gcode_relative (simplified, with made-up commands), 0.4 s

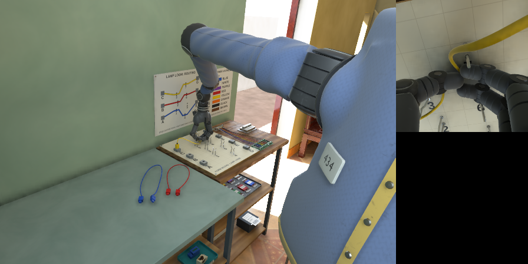R 231 -1120 24, 0 1 -100, -88 -47 -1, 0, tips 0 -9 160, 15 6 161, -15 3 159. Base. Camera 399 287 684, -10 -91 -40, -100 9 5

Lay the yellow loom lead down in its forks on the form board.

G91 G1 X6.2 Y3.2 Z22.9 A-0.1 B0.1 C-4.2 S0.0
